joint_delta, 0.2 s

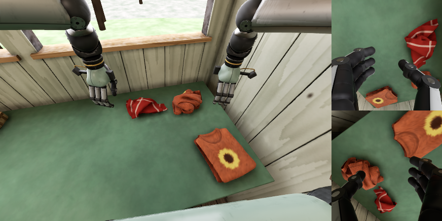R joints 133 41 -133 98 -74 29 -23, 544 -309 239, -1 1 -100, -95 31 1, 85, tips 0 -52 145, 23 51 146, 0 51 147, -23 51 147. L joints 130 27 -123 98 -73 33 -45, 545 172 267, 0 0 -100, 94 -35 0, 45, tips 0 32 145, 23 -30 146, 0 -31 146, -23 -31 146. Torso joints 710. Base. Head -7 49. Camera 133 -10 633, 65 -8 -75, -12 -99 0

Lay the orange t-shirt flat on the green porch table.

R470456485435530512473505t500498500i500501500m500501500r500501500 L500500500500500500500499t500500500i500500500m500500500r500500500 B500500500
